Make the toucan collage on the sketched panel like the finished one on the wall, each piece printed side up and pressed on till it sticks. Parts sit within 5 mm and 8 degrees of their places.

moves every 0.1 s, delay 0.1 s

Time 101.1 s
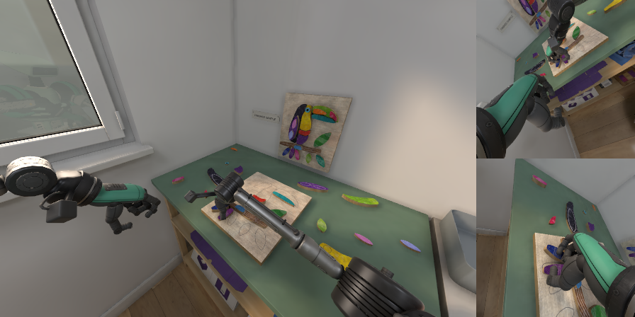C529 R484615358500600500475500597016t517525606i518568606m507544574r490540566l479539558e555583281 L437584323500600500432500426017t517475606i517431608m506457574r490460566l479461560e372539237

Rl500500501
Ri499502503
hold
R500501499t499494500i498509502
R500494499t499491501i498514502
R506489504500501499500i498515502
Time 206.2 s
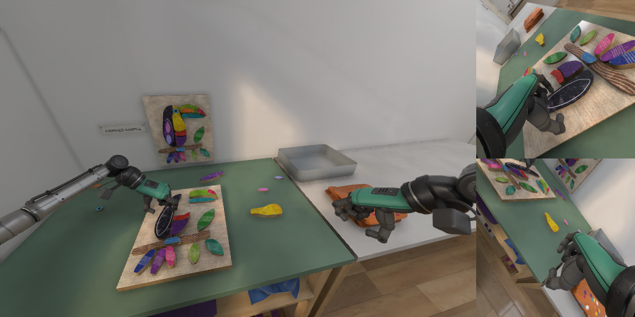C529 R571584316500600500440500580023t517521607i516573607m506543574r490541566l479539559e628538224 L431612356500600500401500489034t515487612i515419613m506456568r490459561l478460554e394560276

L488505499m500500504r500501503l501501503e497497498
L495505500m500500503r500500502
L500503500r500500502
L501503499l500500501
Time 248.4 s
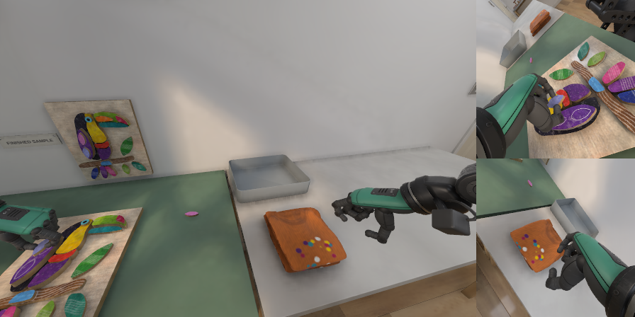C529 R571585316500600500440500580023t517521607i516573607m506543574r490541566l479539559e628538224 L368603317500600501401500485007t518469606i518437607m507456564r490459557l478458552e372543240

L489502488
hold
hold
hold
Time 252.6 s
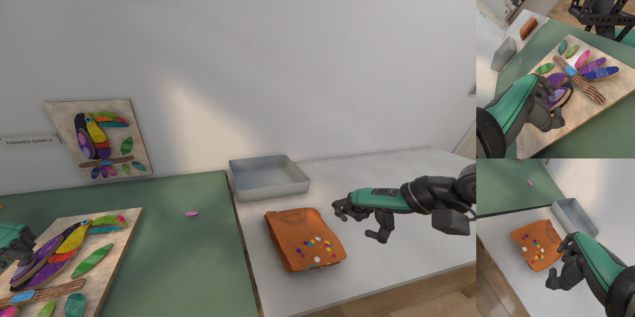C529 R571585316500600500440500580023t517521607i516573607m506543574r490541566l479539559e628538224 L356608310500600501400500492017t517475606i517430608m507457574r490460566l479461559e373546242

L468487500503468501500i500501499
L462491500504462501500
L457494498505459503500
L455495497504458504500
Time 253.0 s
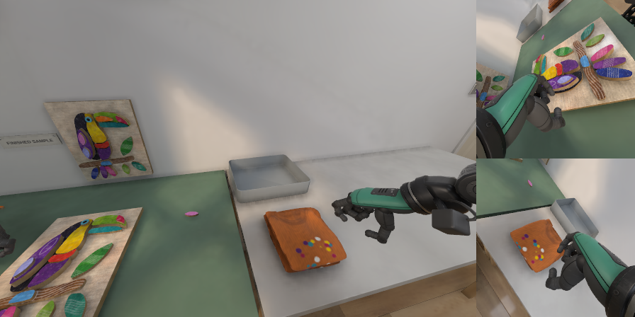C529 R571585316500600500440500580023t517521607i516573607m506543574r490541566l479539559e628538224 L342603311498600504415500448017t517475606i517431607m507457574r490460566l479461559e372541237

L453496494503458504500
L452496492503458504500
L453496490503460505500
L456496489502465505500
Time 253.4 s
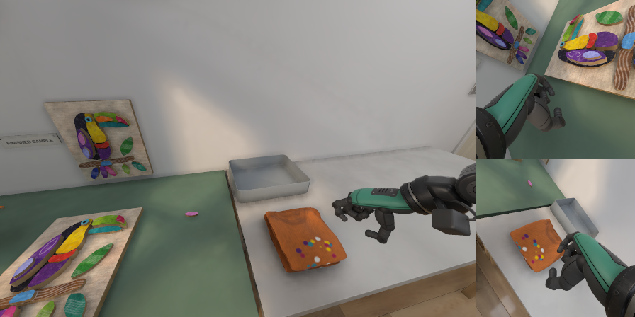C529 R571585316500600500440500580023t517521607i516573607m506543574r490541566l479539559e628538224 L323601308490599505459500409017t517475606i517431607m507457574r490460566l479461559e371534229

L463496490501475504500
L472496493500485502500
L485498497500493501500
L494499499
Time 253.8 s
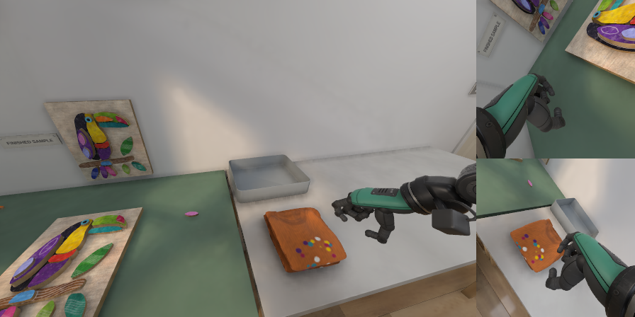C529 R571585316500600500440500580023t517521607i516573607m506543574r490541566l479539559e628538224 L309600305486599502490500400017t517475606i517431607m507457574r490460566l479461559e371531227

hold
hold
L501500500
B499502498
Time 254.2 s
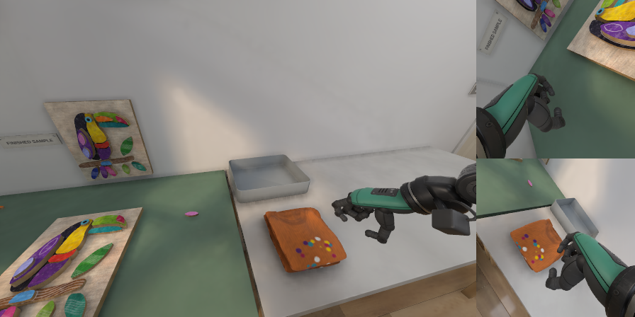C529 R571585316500600500440500580023t517521607i516573607m506543574r490541566l479539559e628538224 L308600305485599502491500400017t517475606i517431607m507457574r490460566l479461559e371532228

B496505494
B493510490
B490514486
B487518482
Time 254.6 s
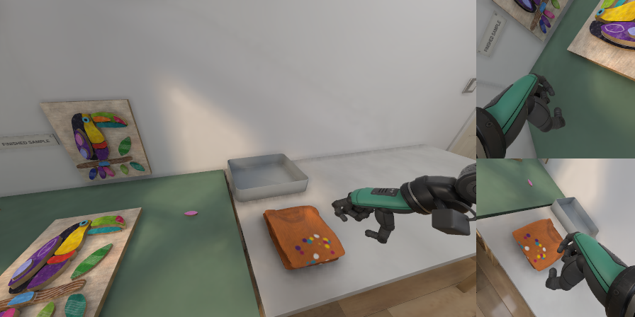C529 R571585316500600500440500580023t517521607i516573607m506543574r490541566l479539559e628538225 L308600305485599501491500400017t517475606i517431607m507457574r490460566l479461559e372531227

B484521478
B482525475
B480529472
B478532468
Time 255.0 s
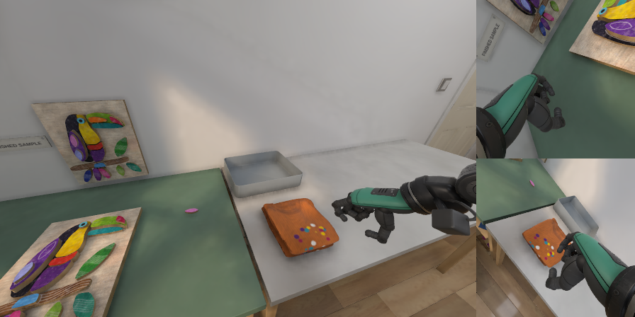C529 R571585316500600500440500580023t517521607i516573607m506543574r490541566l479539559e629538226 L308600305485599502491500400017t517475606i517431607m507457574r490460566l479461559e372531227

B476535465
B474537462
B473539460
B471541458
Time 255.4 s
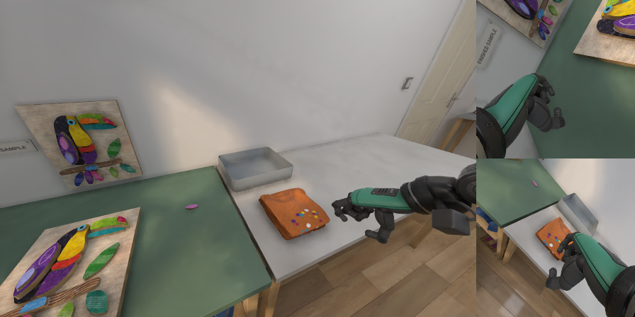C529 R571585316500600500440500580023t517521607i516573607m506543574r490541566l479539559e630538227 L308600305485599502491500400017t517475606i517431607m507457574r490460566l479461559e373531227

B470543457
B470545456
B470545455
B469546454
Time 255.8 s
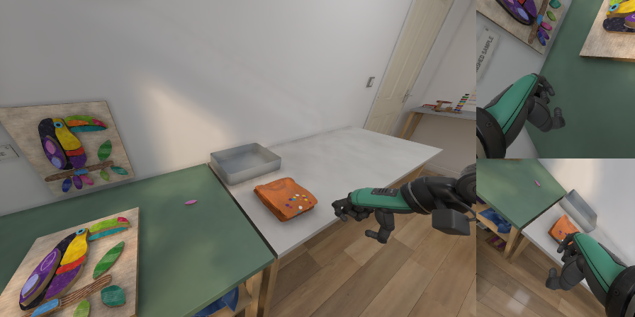C529 R571585316500600500440500580023t517521607i516573607m506543574r490541566l479539559e630538228 L308600305485599502491500400017t517475606i517431607m507457574r490460566l479461559e373532227

B469545454
B469545455
B469544456
B470543457
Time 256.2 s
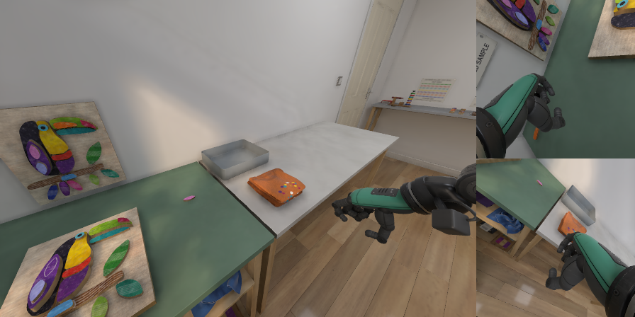C529 R571585316500600500440500580023t517521607i516573607m506543574r490541566l479539559e630538228 L308600305485599502491500400017t517475606i517431607m507457574r490460566l479461559e373531227

B472542458
B473540460
B474537463
B476534466
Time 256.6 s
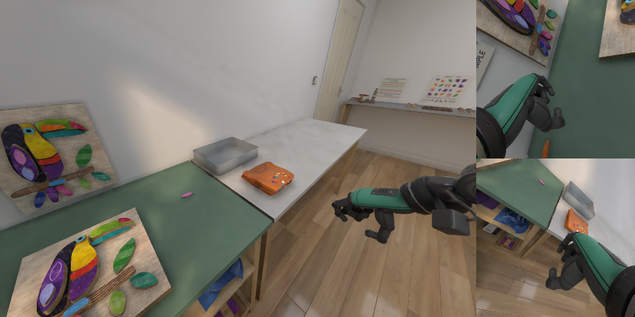C529 R571585316500600500440500580023t517521607i516573607m506543574r490541566l479539559e630538227 L308600305485599502491500400017t517475606i517431607m507457574r490460566l479461559e373531227

B478532468
B480529471
B482525474
B484521478
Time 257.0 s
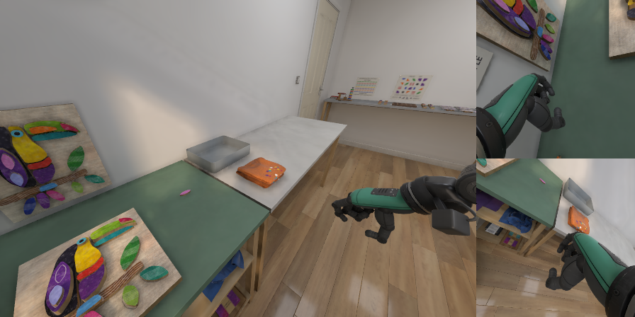C529 R571584316500600500440500580023t517521607i516573607m506543574r490541566l479539559e629538226 L308600305485599502491500400017t517475606i517431607m507457574r490460566l479461559e373531227

B487518482
B490514486
B493510490
B496505494
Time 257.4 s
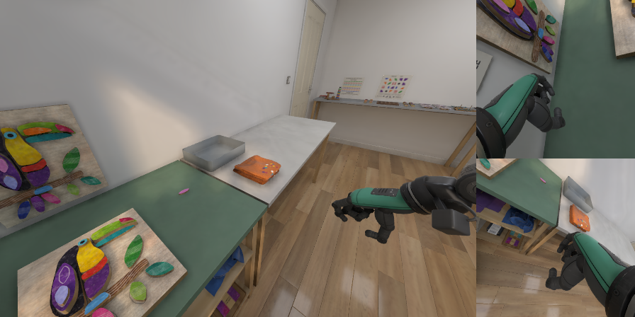C529 R571584316500600500440500580023t517521607i516573607m506543574r490541566l479539559e629538225 L308600305485599502491500400017t517475606i517431607m507457574r490460566l479461559e372532228

hold
hold
hold
hold
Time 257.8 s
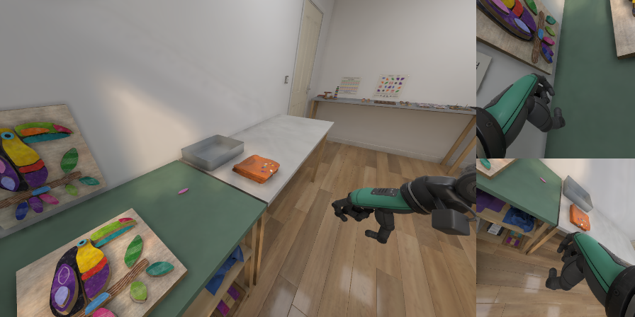C529 R571585316500600500440500580023t517521607i516573607m506543574r490541566l479539559e628538224 L308600305485599502491500400017t517475606i517431607m507457574r490460566l479461559e371531227

hold
hold
hold
hold
L493503493500497500500
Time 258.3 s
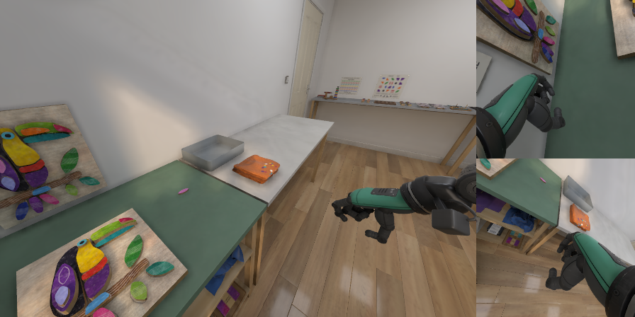C529 R571585316500600500440500580023t517521607i516573607m506543574r490541566l479539559e628538224 L308600305485599502491500400017t517475606i517431607m507457574r490460566l479461559e371531227

L485507485500493501500
L477509478500485502500
L472510473500477503500e500497490
L468511467499470504500e500496489
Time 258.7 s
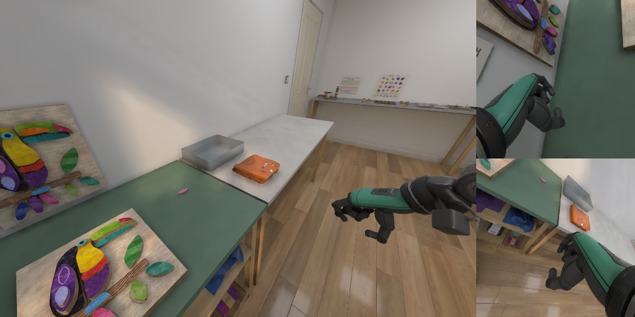C529 R571585316500600500440500580023t517521607i516573607m506543574r490541566l479539559e628538224 L303602299484599500502500400017t517475606i517431607m507457574r490460566l479461559e371531227

L465512464499467504500
L465511461498467505500
L467511461498469504500
L472510465498472504500
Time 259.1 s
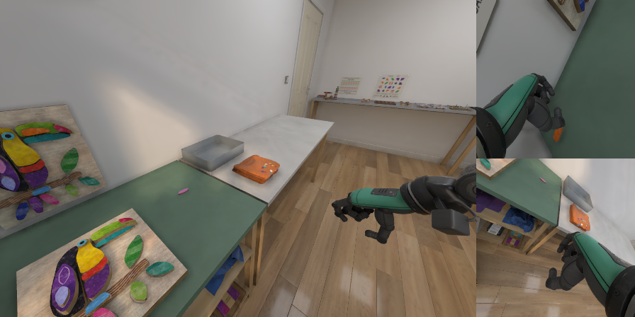C529 R571585316500600500440500580023t517521607i516573607m506543574r490541566l479539559e628538224 L288607285481598490545500411017t517475606i517431607m507457574r490460566l479461559e372530224

L477509470498477503500
L482508476498484502500
L486507482499491501500
L492504490499496501500
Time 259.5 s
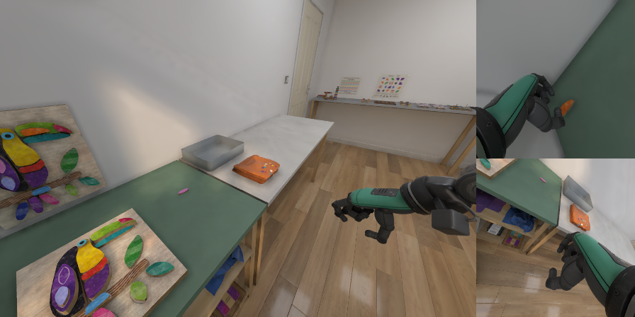C529 R571585316500600500440500580023t517521607i516573607m506543574r490541566l479539559e628538224 L278611272483597482571500430017t517475606i517431607m507457574r490460566l479461559e371530228

L497501496
hold
hold
L502508500500492500500
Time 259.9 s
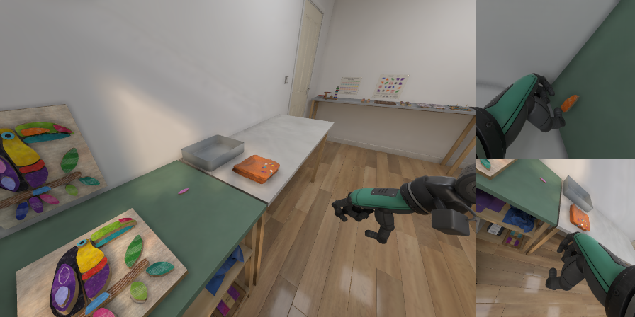C529 R571585316500600500440500580023t517521607i516573607m506543574r490541566l479539559e628538224 L276613269483597481574500433017t517475606i517431607m507457574r490460566l479461559e371532228

L504516500500486500500
L505522500500488501500
L502521500500494501500
L501517500
